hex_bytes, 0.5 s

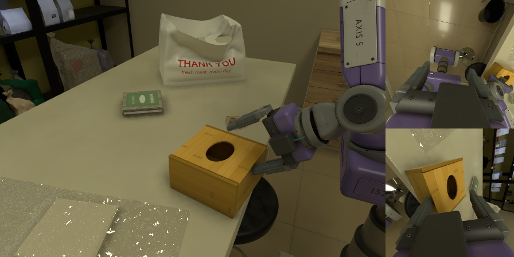R 112 328 454, -65 62 44, -51 -79 35, 94. L 395 121 170, 0 100 0, -91 0 40, 94. Camera 456, 0 53 85, 100 -1 0

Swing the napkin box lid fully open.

8038EE792800800800000800800800800800800000
